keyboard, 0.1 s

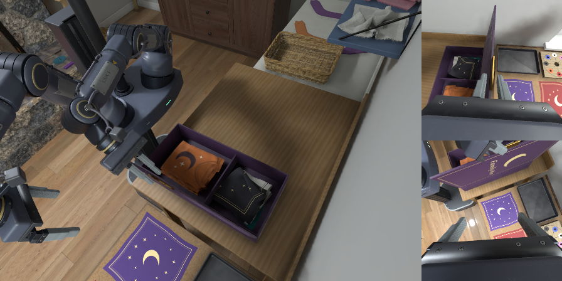R -393 515 187, 32 91 28, 66 0 -75, 110. L -213 566 296, 58 74 -34, -55 5 -84, 21. Base. Camera 936, -9 82 57, 99 10 0

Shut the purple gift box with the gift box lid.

L> d2 f2 s1
